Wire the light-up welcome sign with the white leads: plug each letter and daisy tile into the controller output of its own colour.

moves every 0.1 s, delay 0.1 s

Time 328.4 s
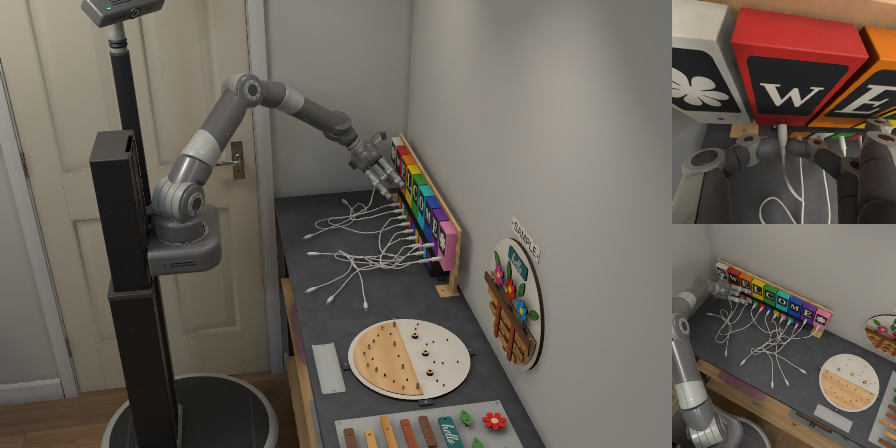C530 R553797826567574501512491401005t500484658i530611668m500511659r470608669e435697776

Ri500513490r500517488
Ri500514488r500517488
Ri500513488r500512490
Ri500504496
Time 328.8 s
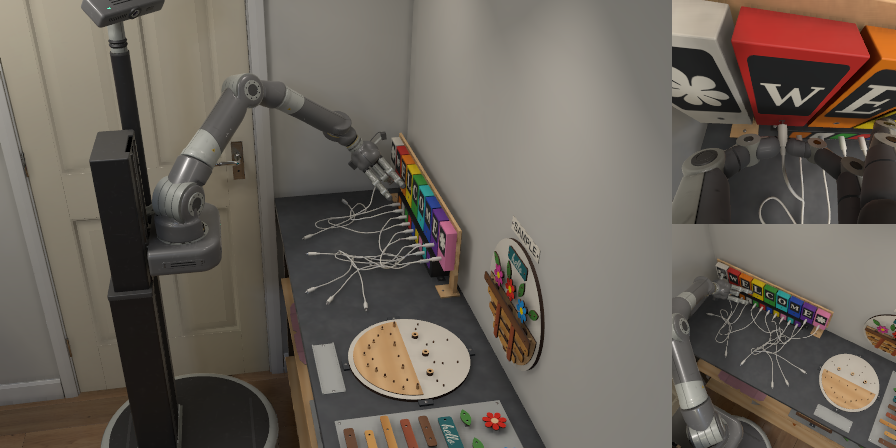C530 R553797826567574502512491401005t500484657i530619662m500511659r470621661e436697776

Ri500499500
Ri500499501r500503497
hold
hold
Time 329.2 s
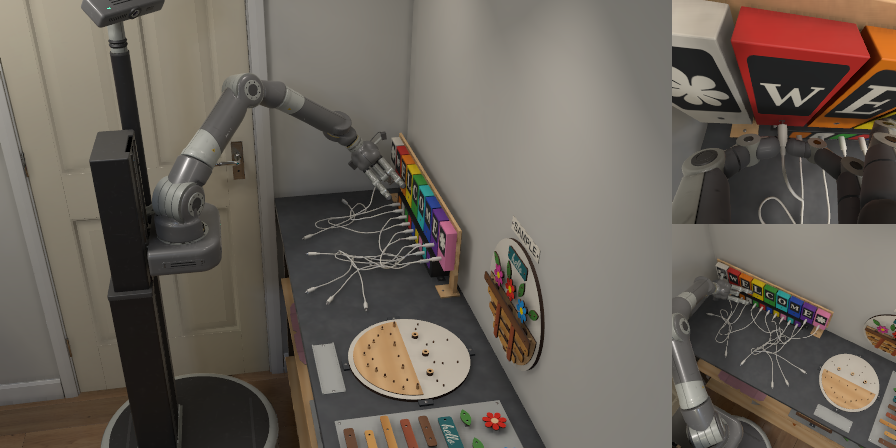C530 R553797826567574502513491401005t500484657i530618663m500511659r470624658e436697776

hold
R501499500
R502499500
R505498500
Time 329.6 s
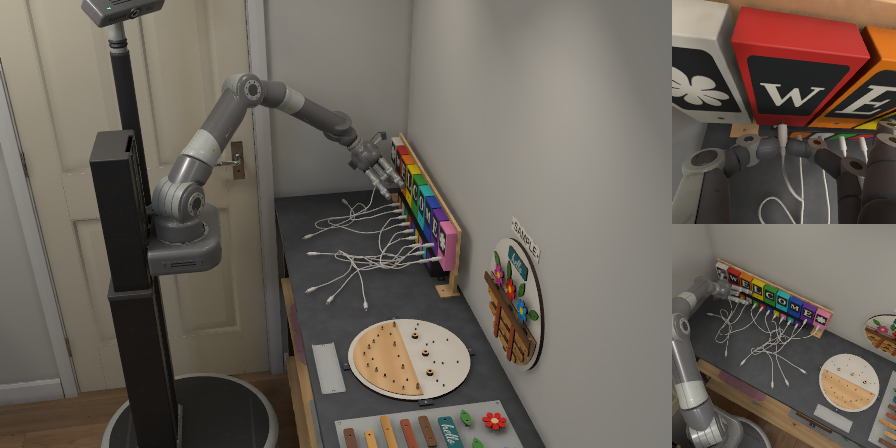C530 R553797826567574502513491401005t500484657i530620661m500512659r470624658e436697776

R508498500
R512497499
R514497499
R513498499i500499500
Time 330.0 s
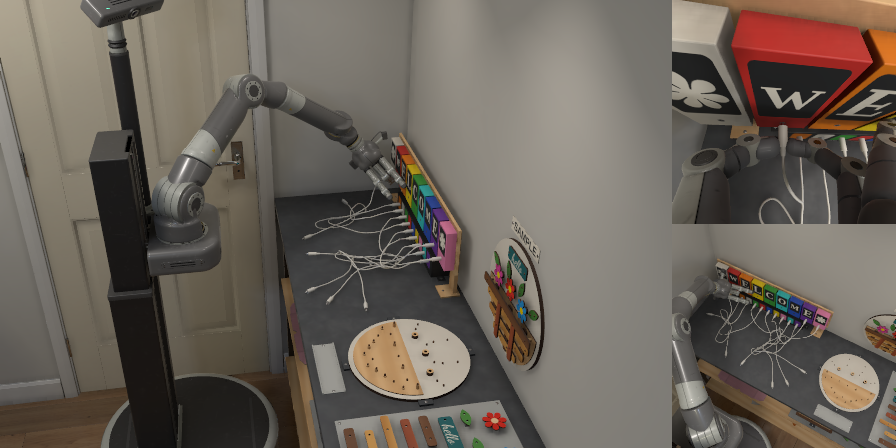C530 R554797826567574502513491401005t500484657i530620661m500512659r470624658e437697775

R511499498i500496503
R509498497i500493505
R508498498i500493505
hold
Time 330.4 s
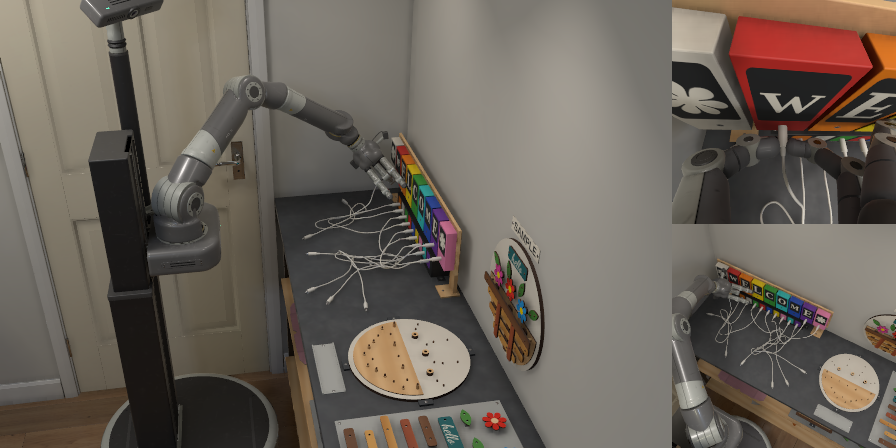C530 R554797826568574500510491401005t500483657i530619662m500512659r470624658e437699776

R508499498i500496503
hold
R508499498
Rt500514492i500502499m500479487r500502498
R505499498t500505497i500501499m500492496r500501499
R502500499t500499500i500501500m500500501r500501500e505496493
